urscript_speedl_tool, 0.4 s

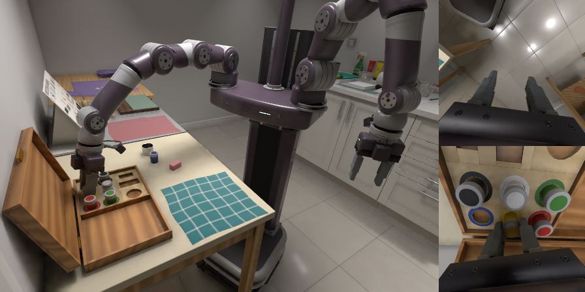R -383 486 592, -17 97 -17, 74 1 -68, 31. L 427 363 543, 0 100 1, 94 0 -34, 54. Base. Camera 532, 3 47 88, 100 -6 0

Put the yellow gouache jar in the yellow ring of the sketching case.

speedl(in_tool([0.003, 0.001, 0.006, 0.00, 0.00, 0.00]), a=5) # right
rq_move(131) # right
speedl(in_tool([0.000, 0.000, 0.000, 0.00, 0.00, 0.00]), a=5) # left
rq_move(109) # left
set_base([0.000, 0.000, 0.000])
